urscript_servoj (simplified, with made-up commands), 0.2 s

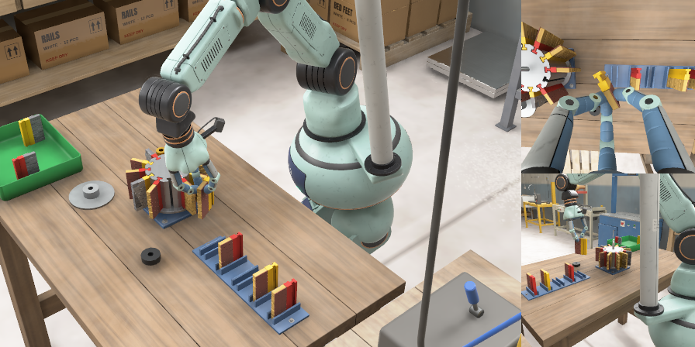R joints -41 26 80 -5 82 -41, 352 319 193, -22 -15 -96, 8 98 -17, 6, tips 0 -10 145, 15 8 147, -7 1 145. Torso joints 203. Base. Camera 528 1509 1120, -20 -78 -60, -97 25 0
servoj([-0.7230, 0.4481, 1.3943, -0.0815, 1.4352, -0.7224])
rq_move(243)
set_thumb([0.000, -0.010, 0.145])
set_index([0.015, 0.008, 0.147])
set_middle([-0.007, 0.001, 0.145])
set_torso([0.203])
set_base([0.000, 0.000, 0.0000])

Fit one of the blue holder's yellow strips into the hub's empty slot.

servoj([-0.6564, 0.4074, 1.4148, -0.1646, 1.4591, -1.0101])
rq_move(255)
set_thumb([0.000, -0.003, 0.142])
set_index([-0.001, -0.001, 0.139])
set_middle([0.006, -0.002, 0.138])
